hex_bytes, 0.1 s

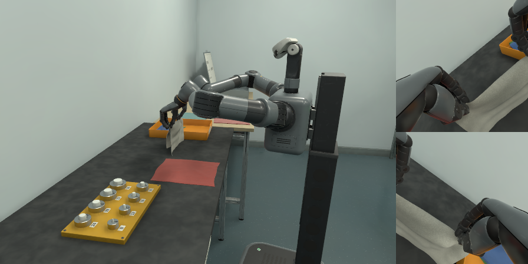R -97 376 1569, -6 100 -6, -98 -4 17, 0, tips 15 48 119, 24 53 123, 6 58 125, -13 52 121. L -134 374 1397, -3 100 8, 96 5 -29, 0, tips 17 -41 123, 24 -55 124, 6 -52 125, -13 -47 121. Base. Camera 523, 0 28 96, 100 -2 0

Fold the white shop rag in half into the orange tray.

8027F97EF800800800FFF8008008008008008008008008008008008008018037EB800800800FFF800800800800800800800800800800800800800800800
